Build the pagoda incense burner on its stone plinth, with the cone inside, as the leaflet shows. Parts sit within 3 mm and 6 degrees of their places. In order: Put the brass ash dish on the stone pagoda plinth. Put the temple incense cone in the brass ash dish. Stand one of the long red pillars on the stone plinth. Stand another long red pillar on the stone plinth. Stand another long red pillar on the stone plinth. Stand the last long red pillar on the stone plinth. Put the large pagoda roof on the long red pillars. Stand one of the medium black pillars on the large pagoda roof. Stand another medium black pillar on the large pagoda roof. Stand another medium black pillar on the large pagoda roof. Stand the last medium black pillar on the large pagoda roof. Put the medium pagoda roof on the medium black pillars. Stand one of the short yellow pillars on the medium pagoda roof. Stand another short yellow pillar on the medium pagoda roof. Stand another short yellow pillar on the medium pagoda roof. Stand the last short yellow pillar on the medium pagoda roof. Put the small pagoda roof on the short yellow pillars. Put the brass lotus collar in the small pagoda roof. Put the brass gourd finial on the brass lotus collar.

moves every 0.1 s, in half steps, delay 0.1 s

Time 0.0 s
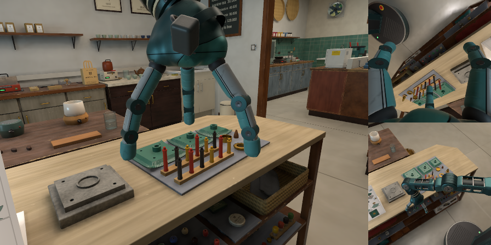C518 R500527319500600500414500552148t500416653i573542653m427542653e547449323

hold
R499502511500504500500t500506500i495497500m505497500
R495504526501510502500t500512500i490494500m510494500
R496504528501510502500t500511500i490494500m510494500
R498502517501506502500t500509500i491495500m509495500
Rt500506500i491495500m509495500
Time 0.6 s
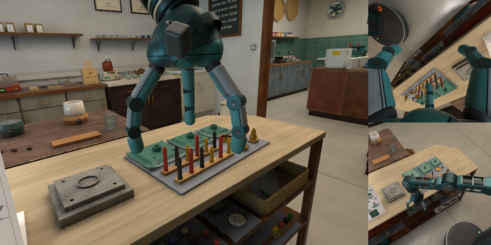C518 R499527323499600501417499556128t500428653i562536653m438536653e548450325

Rt500505500i491495500m509495500
Rt500505500i491495500m509495500
Rt500507500i491495500m509495500
Rt500508500i491495500m509495500
R501500502t500508500i490494500m510494500
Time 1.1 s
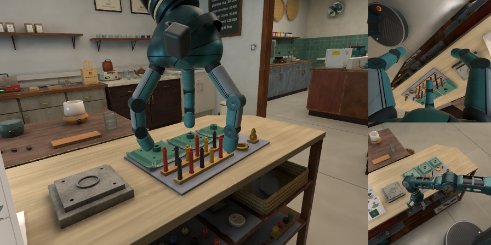C518 R499527323499600501418499557101t500437653i549529653m451529653e548449326

R500500507500502500500t500508500i490494500m510494500
R497502522503508500500t500508500i491495500m509495500
R497506545503518500500t500508500i496497500m504497500
R497510571504526502500t500509500i497498500m503498500
R498512595505534504500t500501499i497498499m503498499
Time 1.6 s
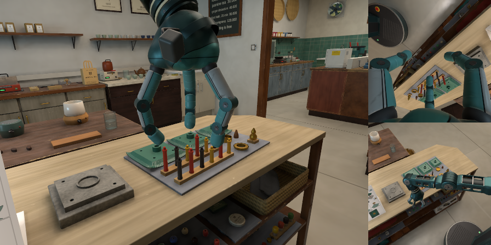C518 R499528329499600503423498563075t500450653i538522653m462522653e549451328

R504516616506542505500t500503499i492496498m507496498e517530565
R511516635506550505500t500503500i500500499m500500499e529538576
R523518651508558504500t500505500i502501500m498501500e538544585
R538518667508566504500t500501500i502501501m498501501e547548590
R557518678508570504500t500502500i502501501m498501501e559550593
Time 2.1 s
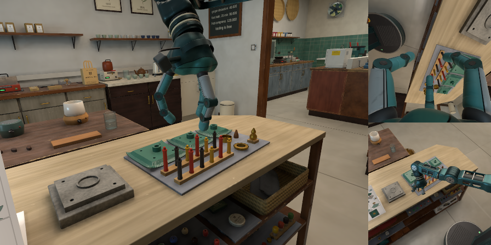C518 R503532362498600509456491589067t500456652i535520652m464521652e555460346

R578520683508574504500
R601520680505578504500
R622518674505582504500
R639514663505584504500
R655514648502586503500
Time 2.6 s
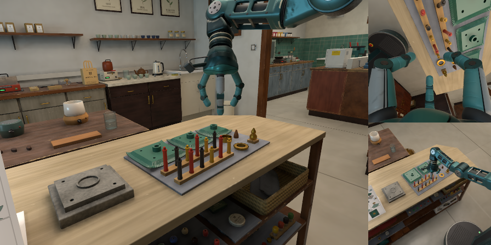C518 R528537407504599514523486596068t500457652i536521653m463521653e574473368

R667512629501584504500
R674510608501582504500
R677508586499580506500
R674504565498578504500
R667502546496574505500
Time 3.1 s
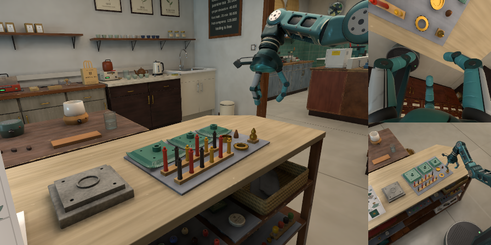C518 R572539435508599508583489555068t500457652i536521653m463521653e604488379

R653502528498568507500
R641502515498560507500
R625500505498554507500
R607496498498548507500
R589498492498540507500
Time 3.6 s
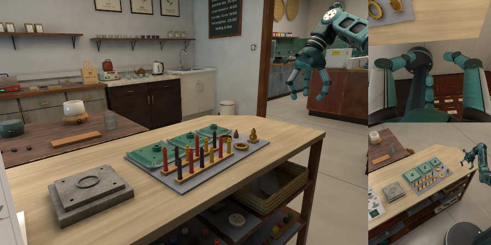C518 R609539440504600502600496503068t500457652i536521653m463521653e627498376

R571498491498532504500
R551498491500524503500
R532498493498516501500
R516500498
R504500499500502500500
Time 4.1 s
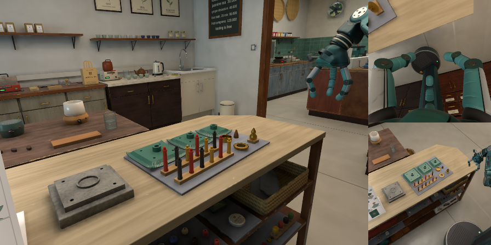C518 R624539437500600500598500479068t500457652i536521653m463521653e636503372

R500500500
R499500498500500500500
R500500500
B502500503
B510500515
B522501532
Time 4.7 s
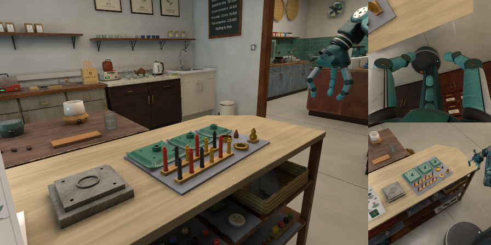C518 R623539438500600500598500480068t500457652i537521653m463521653e636503372

R491502502 B535502550
B543502561
B548503568
B549503570
R500498496 B547503567
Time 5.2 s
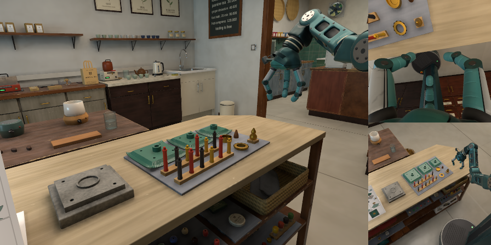C518 R579539439500600500600500499068t500457652i537521653m463521653e609503376

B540502556
B530501542
R508498499 B518501525
B510500507
R511498503 B514500489
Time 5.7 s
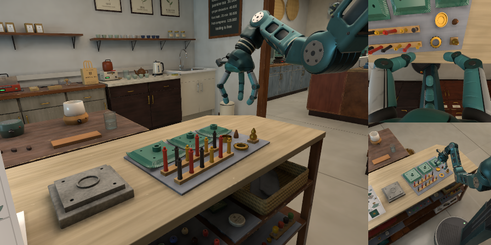C518 R544539433501600500599499515068t500457652i536521653m463521653e581503376

B528500472
R499500503 B543499460
B554498451
R484506504 B559497448
B557498450
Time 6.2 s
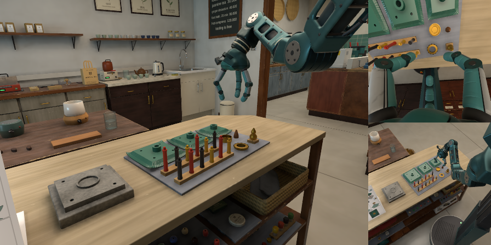C518 R542539445500600500600500503068t500457652i537521653m463521653e571503383

B549498457
B536499468
B519499482
R504496495
hold
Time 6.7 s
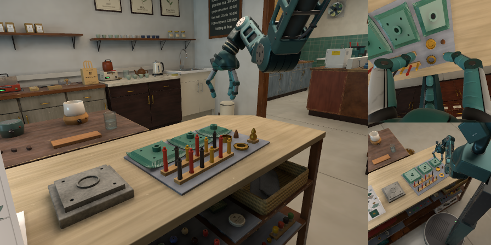C518 R538539458500600500600500491068t500457652i537521653m463521653e559503394

hold
hold
hold
hold
hold
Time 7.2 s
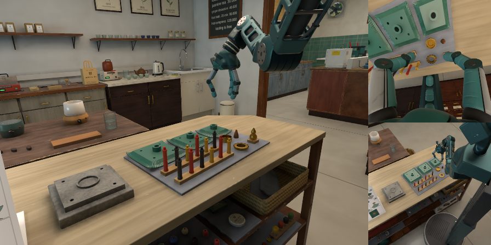C518 R538539457500600500600500492068t500457652i537521653m463521653e559503393

hold
hold
R500504500
R498520501e500518500
R498538501e500536500
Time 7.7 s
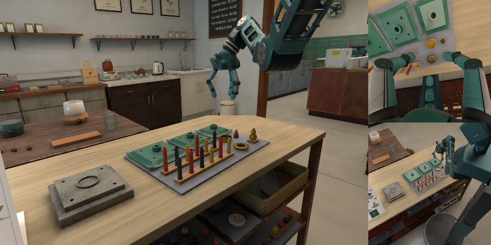C518 R538539457500600500600500492068t500457652i537521653m463521653e559503393

R500550500e501548497
R500552500e501546497
R502548499e501544497
R500538500e500542500
R500524500e500536504
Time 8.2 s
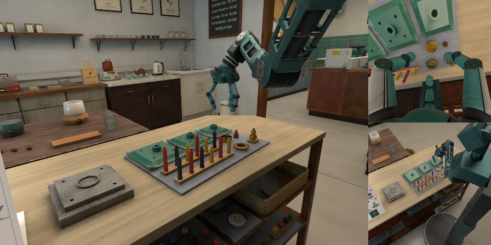C518 R538552457500600500600500492068t500457652i537521653m463521653e559513393

hold
hold
R500498500
hold
hold
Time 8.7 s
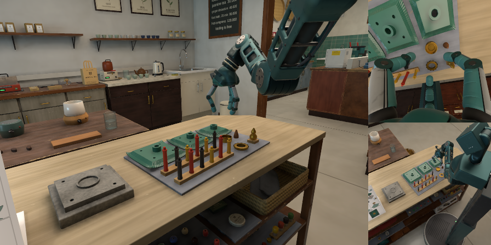C518 R538554457500600500600500492068t500457652i537521653m463521653e559518393

R500490500500498500500
R500482500500496500500
R500486500500490500500
R503500501500484500500
R503518501500476500500
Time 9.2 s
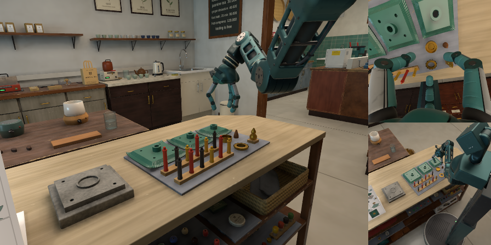C518 R538552457500600500600500497068t500457652i537521653m463521653e559517394

R503534501500470500500
R503552501500466500500
R504562502500466500500
R504570502500470500500
R503572501500474500500
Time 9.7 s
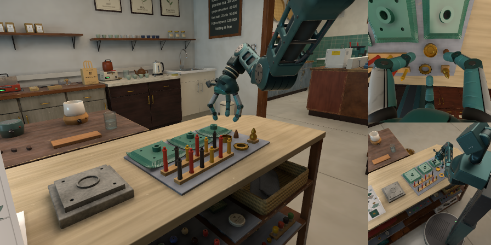C518 R539563458500600500597500524068t500457652i537521653m463521653e559515396

R502562499500484500500
R500546500500492500500
R500526500
R500514500
hold
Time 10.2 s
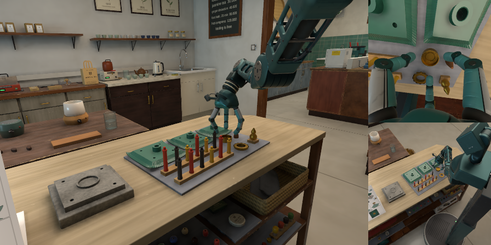C518 R539575458500600500594500534068t500457652i537521653m463521653e559513398

R500502500
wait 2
R500510500t500505500i495497500m505497500
R500522500
R503528501t500505500
R501528502t500505500i495497500m505497500
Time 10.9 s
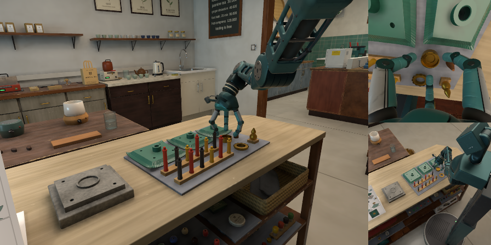C518 R539578458500600500594500533061t500461652i533519653m466519653e559513398

R500522500t500505500i495497500m505497500
R500514500t500505500i495497500
Rt500505500i495497500m505497500
Rt500505500i495497500m505497500
Rt500501500i499499500m501499500
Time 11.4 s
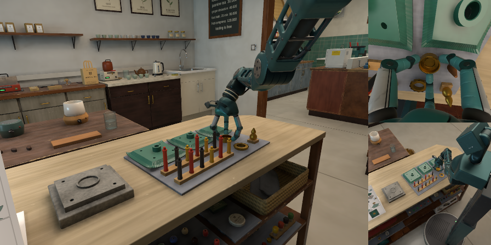C518 R540583458500600500594500533047t500468652i527516653m472516653e559512399

Rt500504499i494497498m506497498
Rt500508497i489494495m511494495
Rt500511496i485491494m515492494
R499498498t500511496i486492494
R499484498
R496468498
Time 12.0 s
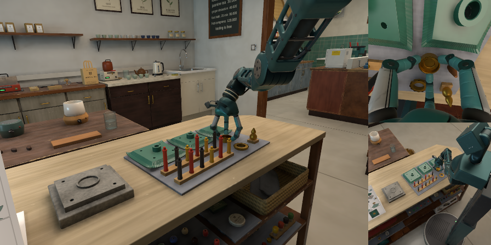C518 R540583458500600500594500533043t500470652i525515652m474515652e559512399

R483452494
R462442487500502500500
R435440476
R411450464500502500500
R398460456500502500500
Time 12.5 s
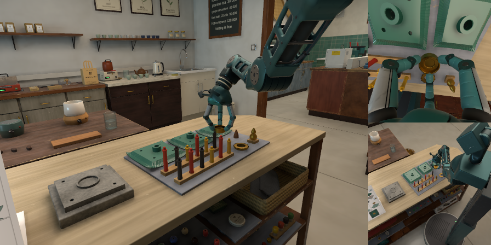C518 R530570455500600500595500533043t500470652i525515652m474515652e556516396

R395470452
R396476450500502500500
R399480446
R401482442500502500500
R402486439
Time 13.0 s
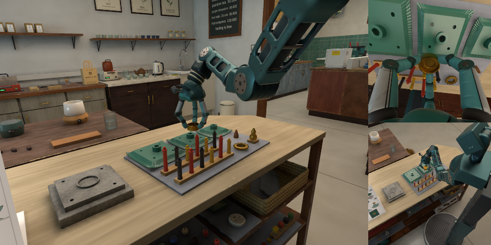C518 R503563442500600500595499531043t500470652i525515652m474515652e544519388

R403490437498502501500
R403490434
R406492430501502502500
R409494428501502502500
R412496424
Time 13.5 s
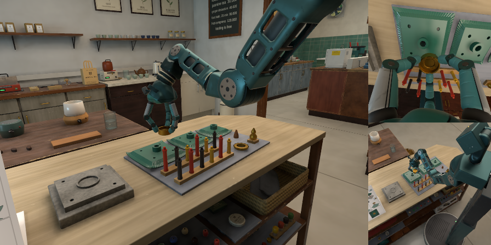C518 R478561426501600500596499529043t500470652i525515652m474515652e533521380

R413496423
R414498421500502500500
R417500419
R420502415501504502500
R422504414499504503500
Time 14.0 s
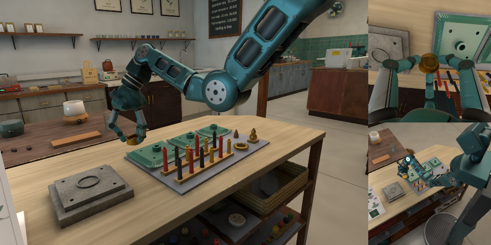C518 R456560406501600500596499528043t500470652i525515652m474515652e523521372

R424508410
R428510410500504500500
R436516410500504500500
R442522418501504502500
R456526437
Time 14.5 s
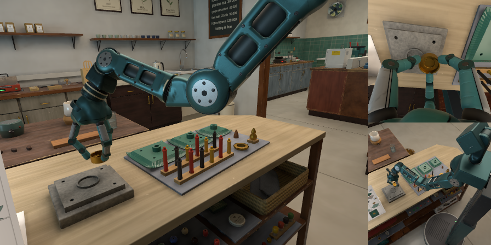C518 R437564384501600500597499525043t500470652i525514652m474515652e513519362

R474528460
R490522483
R497516495498502501500
hold
R500502500
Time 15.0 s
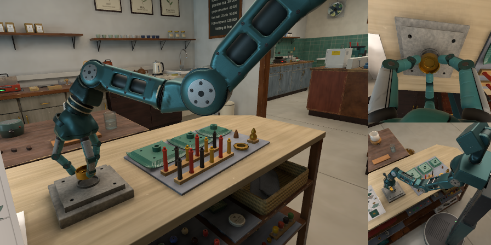C518 R432570376500600500597500523043t500470652i525514652m474515652e510518357

hold
hold
R503502501
R504506500
R504510500
R502510499
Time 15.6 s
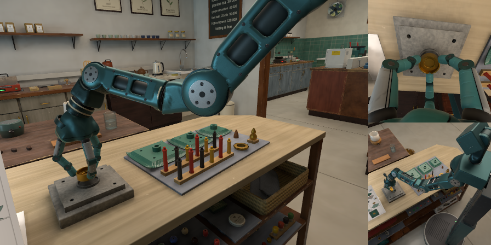C518 R432571376500600500597500523043t500470652i525514652m474515652e511518357

R500510500
R500510500
R500512500
R500512500
R500506500
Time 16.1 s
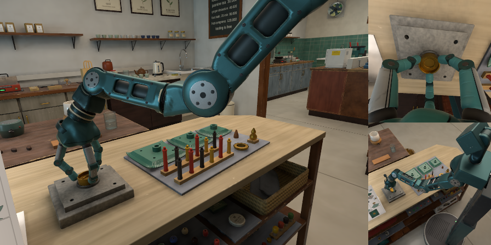C518 R432574376500600500597500523043t500470652i525514652m474515652e511519357

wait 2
Rt500505499i494496498m507495498
Rt500501500i499500500m501500500
R500498500t500499500i501500500m499500500
Rt500499500i501501500m499501500
Rt500498499i501501499m498501499
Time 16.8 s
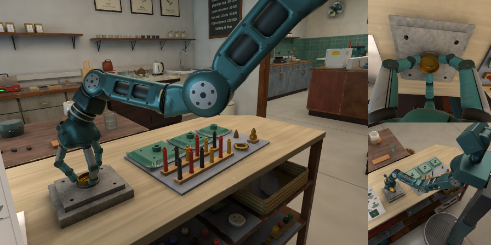C518 R432575376500600500597500523046t500469653i526515653m473516653e511519357

Rt500497500i502501500
Rt500494500i506503500m495503500
hold
hold
R500484500t500504500i497498500m503498500
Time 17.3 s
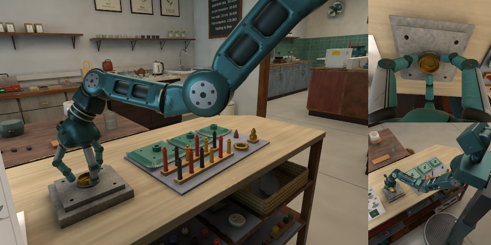C518 R432574376500600500597500523058t500462652i532518653m468518653e511519357

R503466501t500510500i491495500m509495500
R516454511500502500500t500512500i489494500m511494500
R534456526500506500500t500502499i497498499m503498499
R557462545500514500500t500506498i492495497m508495497
R577470559500518500500t500501500i499500500m501500500
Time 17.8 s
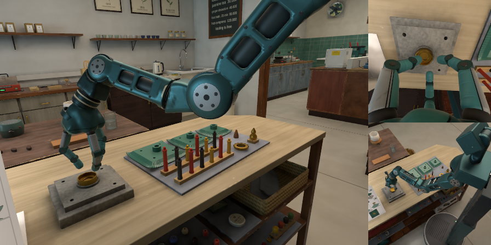C518 R437565380500600500598500520039t500471652i524514652m476514652e513520358

R589476568499522498500t500505500i495497499m505497499
R593482571499524498500t500507498i492495497m508495497
R592486574501526497500t500500501i500500501m500500501
R592490574501526497500t500501500i500500501m500500501
R592492574501526497500t500497502i505503503m495503503
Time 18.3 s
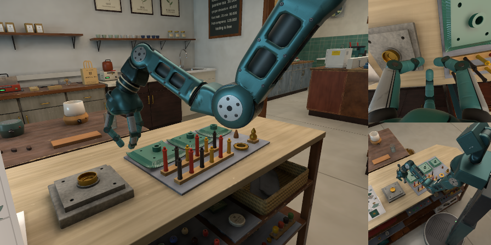C518 R460560397499600500600501500026t500477651i518510651m482510651e527527362

R594494573499528498500
R594496573500530500500
R594496573502530499500i501500500
R593498571501530497500
R591500572501530497500
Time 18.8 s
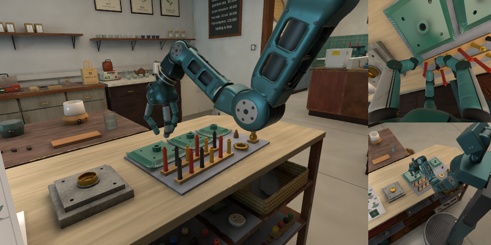C518 R484558415499600500597501474032t500475653i521512653m479512653e538530365

R591502572500530500500
R594502573502530499500
R594504573502530499500
R592506574501532497500
R591508572499530498500
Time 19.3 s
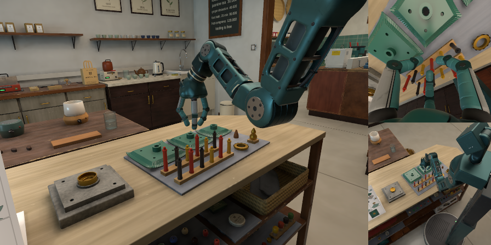C518 R508559433499600500586501449033t500475653i521512653m479512653e547531369

R591510572500530500500
R594512573502528499500
R594514573502528499500
R591518572502526499500
R589524568502526499500
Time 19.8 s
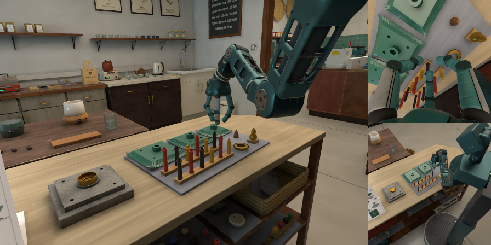C518 R532562451499600499570500429033t500475653i521512653m479512653e554528377

R585532566502524499500
R576538558502520499500
R553542543502514499500
R530540524
R512532509502502499500
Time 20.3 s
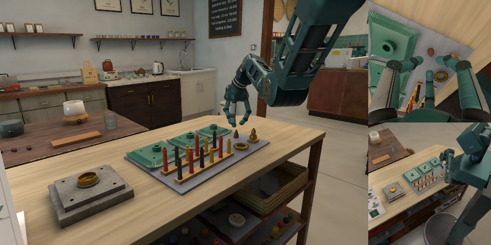C518 R551572465500600499557500418033t500475653i521512653m479512653e561524385

R504518502
R499508498
hold
hold
hold
R498514501t500506500i495497500m505497500
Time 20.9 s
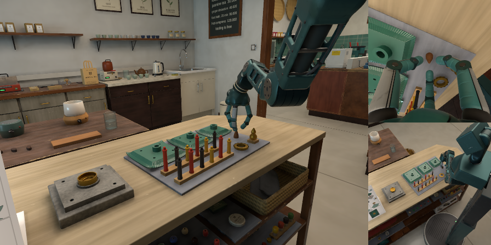C518 R552575466500600500557500418033t500475653i521512653m479512653e562524385

R497528502
R497534499t500506500m505497500
R500528500t500506500i495497500m506497500
R500518500500500500500t500506500i495497500m505497500
Rt500506500i495497500m506497500
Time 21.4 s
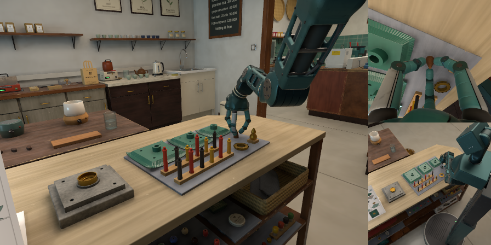C518 R552581466500600500557500418019t500483653i516509653m484509653e562524385

Rt500506499i495497499m506497499
Rt500503498i496498497m505497497
Rt500506496i491495495m509495494
Rt500509495i488493493m513493492
R500498500m512493493
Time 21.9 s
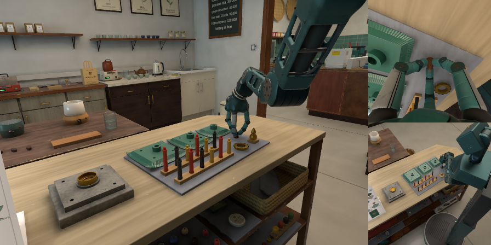C518 R552582466500600500557500418012t500487652i513507653m488507653e562524386

R500486500t500508496
R498470497
R484452489500496500500
R467444475500492500500
R444444456500486500500
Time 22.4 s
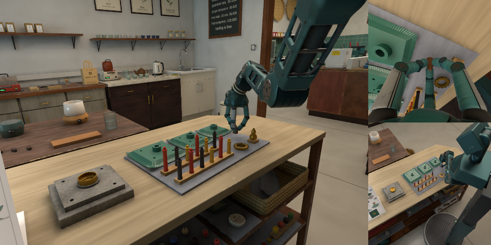C518 R550575465500600500558500419011t500487652i513507652m488507653e561524385

R425452440499480498500
R414462432497476499500
R410470430498476501500
R410476430498474501500
R409478428498472501500
